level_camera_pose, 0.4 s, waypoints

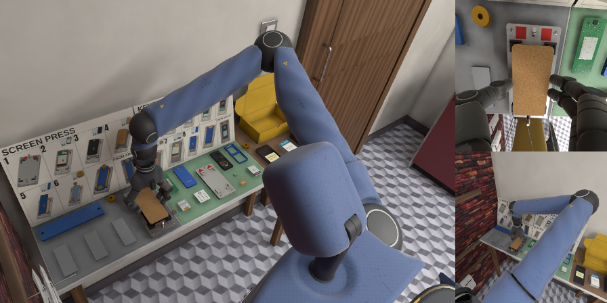R -180 1012 784, 0 100 0, 81 0 59, 67, tips 0 -46 175, 15 44 177, -15 44 176. Base. Camera 1057, 6 69 73, 100 -9 0
R455753446500600500581500559067t500500500i500500500m500500500 B500500500

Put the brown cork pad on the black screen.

R455754447502600501581498559052t500505499i500497500m500497500
